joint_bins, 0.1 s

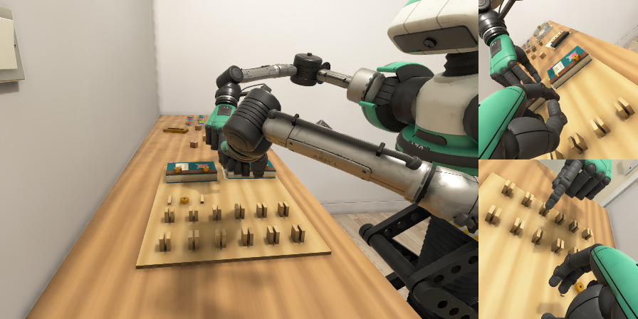R joints 126 50 -113 91 132 -56 -50, 569 -138 97, 1 2 -100, 22 98 2, 31, tips 15 24 124, 24 70 125, 6 70 126, -10 40 66, -21 39 59. L joints 92 44 -71 89 122 -68 -57, 541 55 102, -2 -26 -97, 7 96 -26, 0, tips 33 -78 95, 28 -110 121, 5 -40 64, -10 -37 58, -22 -38 54. Torso joints 147. Base. Camera 626 559 330, -12 -94 -32, -99 11 3

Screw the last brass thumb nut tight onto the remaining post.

124 113 131 109 130 126 129 83 128 128 128 128 128 128 128 128 128 128 128 128 128 128 128 129 129 129 129 128 128 129 0 128 128 128 128 128 128 128 128 128 128 128 128 128 128 128 127 128 128 128
